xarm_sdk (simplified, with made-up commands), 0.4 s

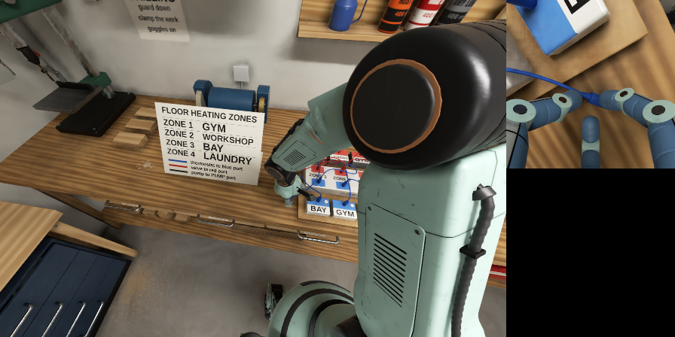R 371 115 45, 11 -26 -96, -42 86 -28, 20, tips 0 -18 147, 16 9 147, -16 9 147. Base. Camera 41 219 675, 57 7 -82, 13 -99 0
arm.set_servo_cartesian([371.1, 114.7, 44.9, -163.6, -0.6, -154.2])
arm.set_gripper_position(121)
arm.move_thumb(0.0, -18.0, 146.5)
arm.move_index(15.6, 9.1, 146.5)
arm.move_middle(-15.7, 9.2, 146.5)
base.move(0.0, 0.0, 0.0)

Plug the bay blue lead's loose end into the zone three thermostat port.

arm.set_servo_cartesian([372.8, 111.4, 17.1, -163.5, -0.4, -156.3])
arm.move_thumb(0.0, -18.0, 146.4)
arm.move_index(15.4, 8.7, 146.6)
arm.move_middle(-16.2, 9.4, 146.7)
base.move(-0.1, 0.0, 0.0)
